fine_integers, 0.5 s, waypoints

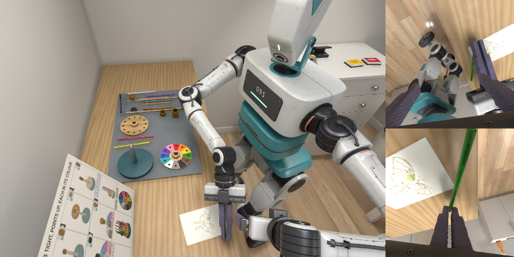R 407 298 884, 23 66 -71, -80 55 25, 7. L 324 330 997, -25 -43 -87, 87 -50 0, 128. Base. Camera 622 487 1640, -29 -64 -71, -92 39 2
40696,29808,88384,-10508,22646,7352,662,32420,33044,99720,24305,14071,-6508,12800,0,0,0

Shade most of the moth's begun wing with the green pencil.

41152,28282,88342,-7156,25392,9336,0,32415,33050,99716,24307,14074,-6508,12800,0,1,1
